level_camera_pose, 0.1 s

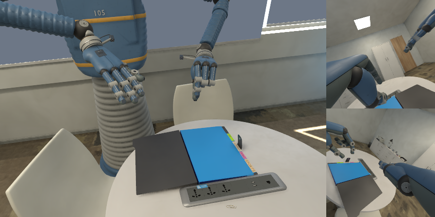R -208 365 731, 9 99 -11, 62 -14 -77, 46, tips 92 165 119, 47 229 154, 8 245 163, -31 231 155. L 125 399 775, -20 76 -62, -1 63 78, 20, tips 26 -43 198, 28 -107 200, 11 -70 119, -18 -64 107. Camera 1388, -3 51 86, 100 7 0
R448591433509599489562486423046t500500500i500500500m500500500r500500500 L531600444480576438499563578020t500500500i500500500m500500500r500500500

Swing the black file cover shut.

R433591426508599489556487418046 L517607446476574438498564577020
